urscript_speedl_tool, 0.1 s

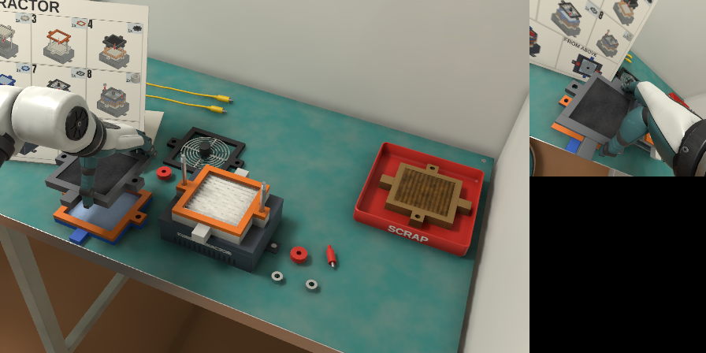R -212 638 663, 0 100 0, 40 0 92, 96, tips 16 -17 120, 21 113 120, 4 112 122, -12 112 119, -28 104 102. Base. Camera 733, 4 69 73, 100 -6 0

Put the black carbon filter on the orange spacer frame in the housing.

speedl(in_tool([-0.150, 0.038, -0.179, 0.00, 0.00, 0.00]), a=5)
rq_move(0)
set_thumb([0.000, 0.000, 0.000])
set_index([0.000, 0.000, 0.000])
set_middle([0.000, 0.000, 0.000])
set_ring([0.000, 0.000, 0.000])
set_little([0.000, 0.000, 0.000])
set_base([0.000, 0.000, 0.00])
